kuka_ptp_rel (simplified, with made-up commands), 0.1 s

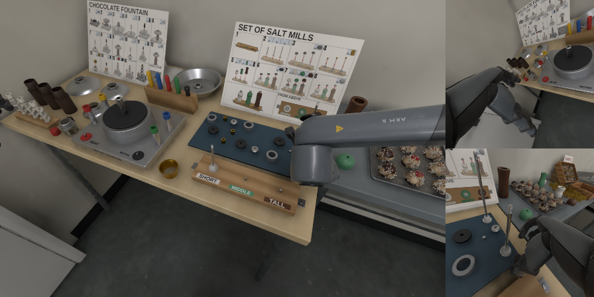R joints 87 75 -101 126 -129 84 -17, 477 -239 894, 38 14 -91, 23 -97 -5, 22, tips 18 19 108, 26 73 109, 6 43 75, -13 40 66. L joints 84 130 -78 117 -91 62 -141, 443 452 1108, 1 1 -100, -88 -47 -1, 96, tips 17 13 122, 29 -106 123, 6 -107 125, -18 -107 121. Torso joints 639. Base. Head 0 49. Camera 128 0 1391, 66 0 -75, 0 -100 0

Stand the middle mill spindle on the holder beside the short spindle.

R: PTP_REL {A1 -0.61, A2 -2.08, A3 0.32, A4 -2.28, A5 0.14, A6 0.01, A7 0.34}
R: GRIP(22.7)
